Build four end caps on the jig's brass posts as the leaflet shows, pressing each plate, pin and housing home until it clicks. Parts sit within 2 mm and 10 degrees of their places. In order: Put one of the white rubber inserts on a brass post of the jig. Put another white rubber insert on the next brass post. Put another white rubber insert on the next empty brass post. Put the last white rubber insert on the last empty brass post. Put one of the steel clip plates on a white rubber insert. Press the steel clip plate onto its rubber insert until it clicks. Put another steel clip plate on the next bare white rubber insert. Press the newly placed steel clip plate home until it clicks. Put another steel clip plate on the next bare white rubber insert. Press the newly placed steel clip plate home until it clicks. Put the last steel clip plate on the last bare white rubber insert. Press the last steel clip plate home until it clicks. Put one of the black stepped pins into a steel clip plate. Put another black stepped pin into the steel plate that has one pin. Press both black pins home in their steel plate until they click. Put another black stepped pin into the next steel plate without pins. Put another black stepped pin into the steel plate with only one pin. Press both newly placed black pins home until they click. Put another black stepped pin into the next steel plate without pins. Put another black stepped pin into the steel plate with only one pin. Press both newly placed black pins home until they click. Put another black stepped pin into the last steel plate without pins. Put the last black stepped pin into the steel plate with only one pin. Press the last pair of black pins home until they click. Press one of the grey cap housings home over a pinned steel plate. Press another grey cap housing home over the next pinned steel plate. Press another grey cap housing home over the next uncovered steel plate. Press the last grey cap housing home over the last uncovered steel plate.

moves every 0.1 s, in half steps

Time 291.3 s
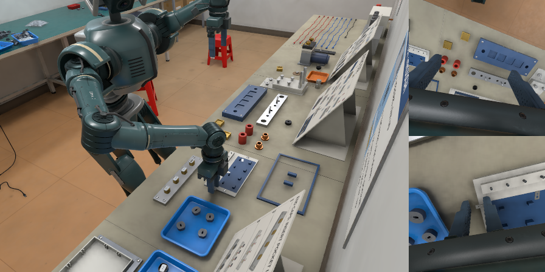C537 R502680414499600498551502586022e436601389 L508603523500600499538501592110e511569596

R502500501
R503498503
R503494503
R502490501500504500490
R500486500500526500500
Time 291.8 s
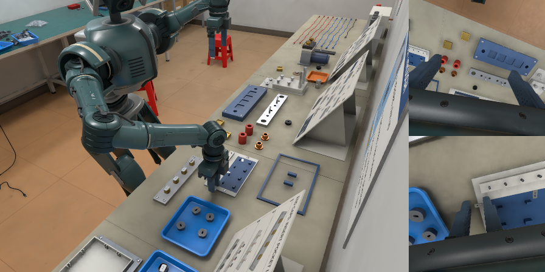C537 R502679415499600498552502586017e436601389 L508603523500600499538501592110e511569596

R500486497500548500500
R500492497500562500500
R500498494500570500500
R500500494500572500500e500498500
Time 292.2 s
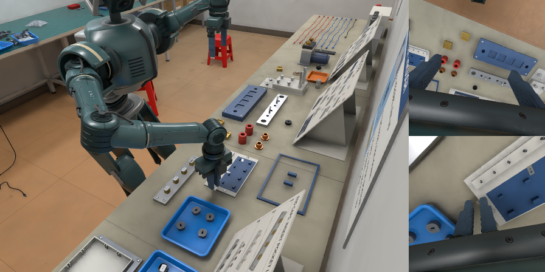C537 R502677414499600499584502555012e436600389 L508603523500600499538501592110e511569596

R500500494500570500500
R501500496500570500500
R498500496500572500500
R498498496500572500500
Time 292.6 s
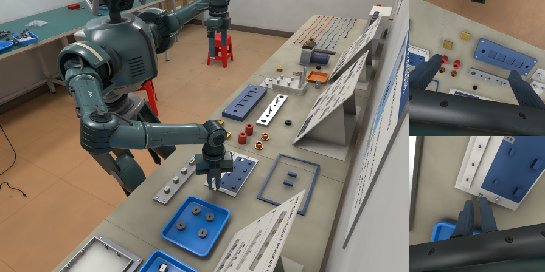C537 R502677413498600499600502504012e435600389 L508604523500600499538501592110e511569596

R501500496500572500500
R501502496500570500500e498496499
R500504497500562500500
R500506497500538500500
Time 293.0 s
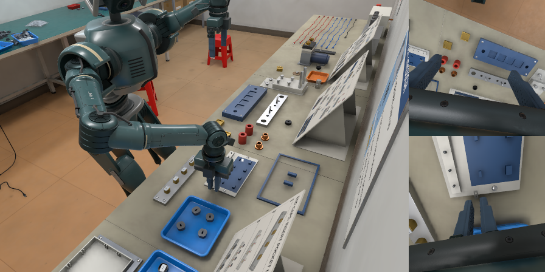C537 R502677412499600500589501454012e435600388 L508604523500600499538501592110e511569596

R498506499500514500500
R500504500
R500502500
hold
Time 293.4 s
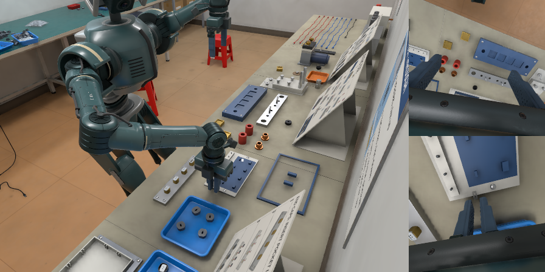C537 R502678412499600500586501448012e435601388 L508603523500600499538501592110e511569596

hold
R500506500500496500500
R500512497
R500512497500498500500
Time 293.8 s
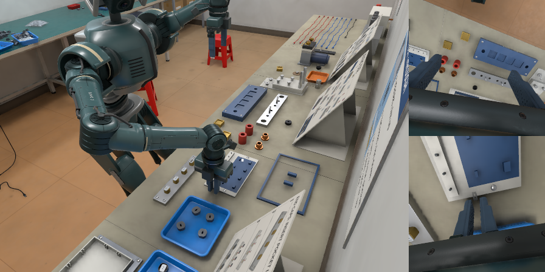C537 R502680412499600500586501450012e435601388 L508603523500600499538501592110e511569596

R500508500
hold
hold
R500500500500500500497
hold
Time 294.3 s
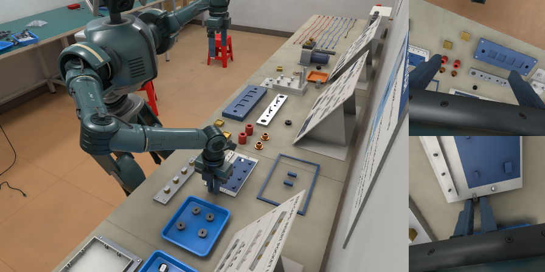C537 R502681412499600500587501450010e435602389 L508603523500600499538501592110e511569596

hold
R500500500500500500497
hold
hold
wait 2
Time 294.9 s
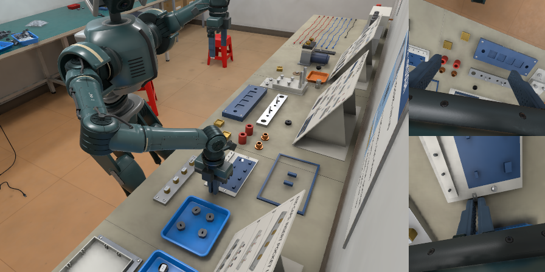C537 R502681412499600500587501450006e435602389 L508603523500600499538501592110e511569596

R500494500500500500509
R500486500
R499474502
R493464505
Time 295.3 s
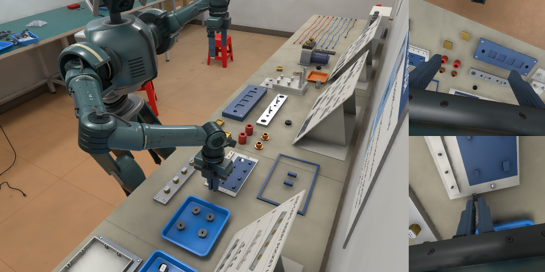C537 R501677412499600500587501450006e434601388 L508603523500600499538501592110e511569596

R470462519
R446468536
R431480544
R427490549
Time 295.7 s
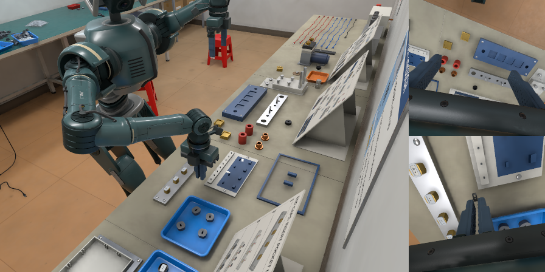C537 R489671420499600500587500450006e427598385 L508603523500600499538501592110e511569596

R427496549
R431500544e471494491
R445504534
R464508524
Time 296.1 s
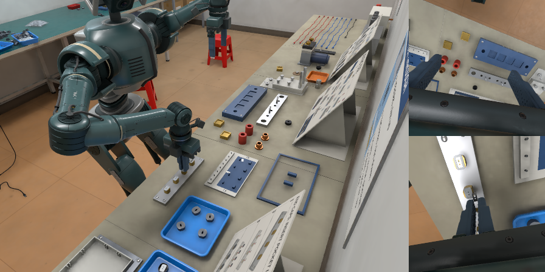C537 R476671429499600500587500450006e421597383 L508603523500600499538501592110e511569596

R483512514
R496510505500502500500
R500506500
R500502500500500500500
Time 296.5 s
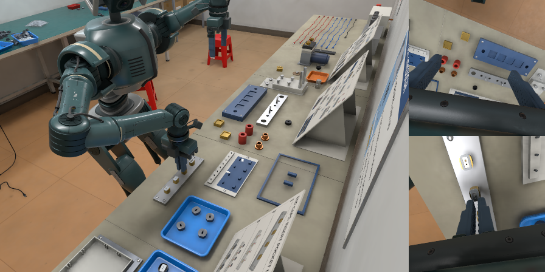C537 R475673430499600500586501449006e420598383 L508603523500600499538501592110e511569596

hold
hold
R500504500
R500508497500498500500
R500510497
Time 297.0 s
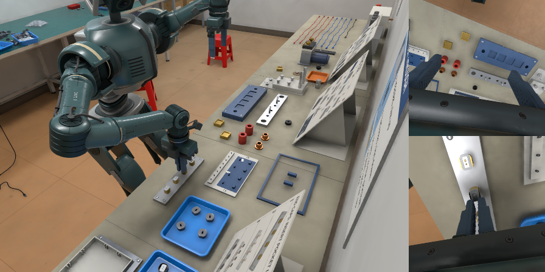C537 R475674430499600500587501450006e421598383 L508603523500600499538501592110e511569596

R500508500
hold
R500502500
hold
hold
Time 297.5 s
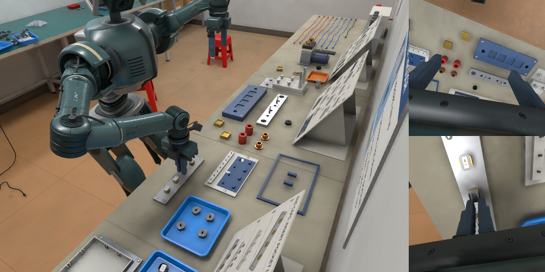C537 R475675430499600500587501450006e421599383 L508603523500600499538501592110e511569596

hold
R499498502500500500505
hold
hold
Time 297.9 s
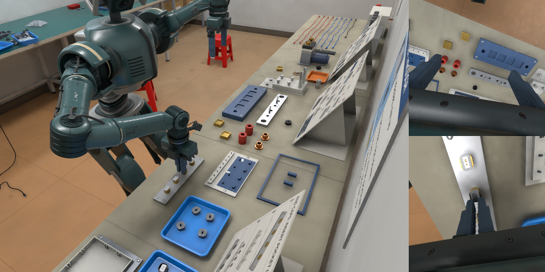C537 R475674430499600500587501450006e421599383 L508603523500600499538501592110e511569596

R498500499500500500510
R498500499500500500507
R500500500
hold
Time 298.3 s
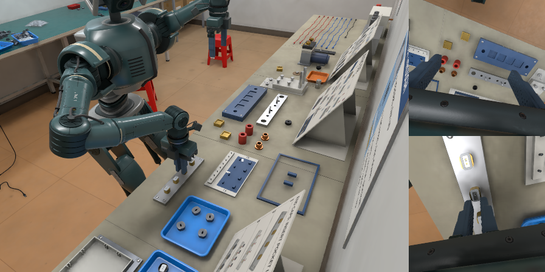C537 R475674430499600500587501450013e420599383 L508603523500600499538501592110e511569596

hold
hold
R500496500
R502494501500500500487
R507496511
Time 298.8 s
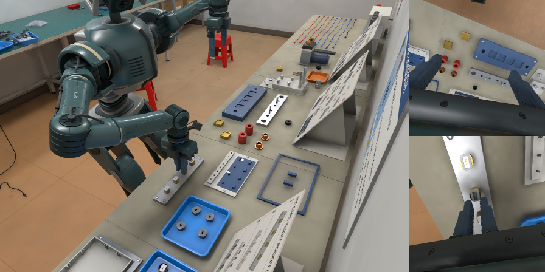C537 R475674430499600500587501450008e420599383 L508603523500600499538501592110e511569596

R511500518
R510504513
R503506505
R500508500
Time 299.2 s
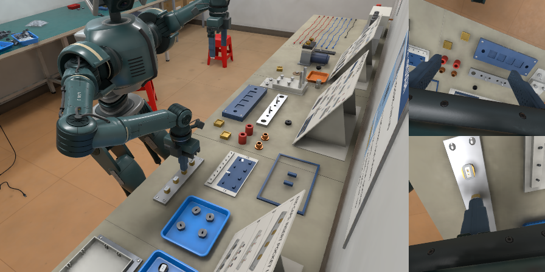C537 R477674433499600500587501450000e424599384 L508603523500600499538501592110e511569596

R500508500
R500506500
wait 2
R500498500
R502490501500498500521
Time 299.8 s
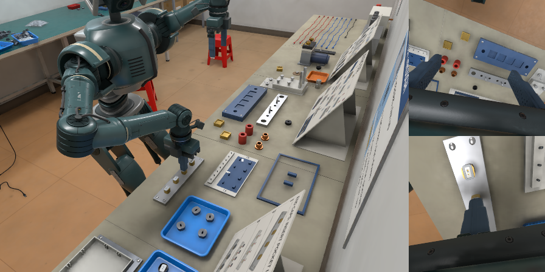C537 R477674433499600500587501450000e424599384 L508604523500600499538501592110e511569596

R516482506500486500500
R535480511500470500500
R558486518500450500500
R574494524500436500500e570488528
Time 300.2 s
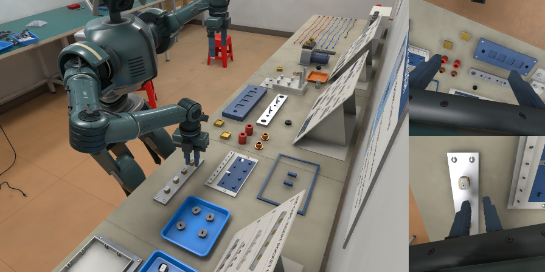C537 R486671436499600499597501477021e431598386 L508603523500600499538501592110e511569596

R583496526500430500500e572492535
R583496526501430498500e568498537
R580500526501430498500
R581502524501430498500
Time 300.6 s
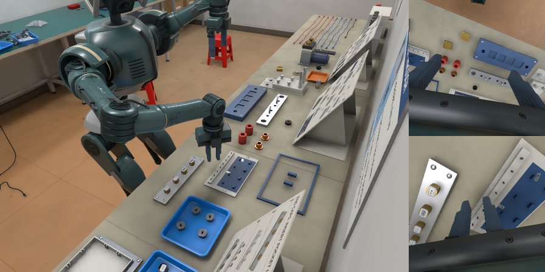C537 R504671441499600500595501530021e446597395 L508603523500600499538501592110e511570596

R583502526501428498500
R582504527500428497500
R582506527498430499500
R579512525498432499500
